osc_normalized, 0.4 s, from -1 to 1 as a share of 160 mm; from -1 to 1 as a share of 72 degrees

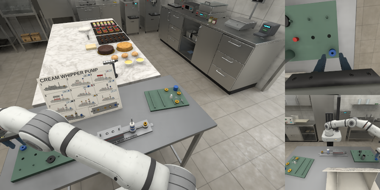R 538 571 67, 0 0 -100, 0 100 0, 38. Base. Camera 1 119 715, 68 -27 -68, -37 -93 0

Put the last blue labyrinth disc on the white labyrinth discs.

[0.000, 0.000, -0.027, 0.000, 0.000, 0.000, 0.30, 0.000, 0.000, 0.000]
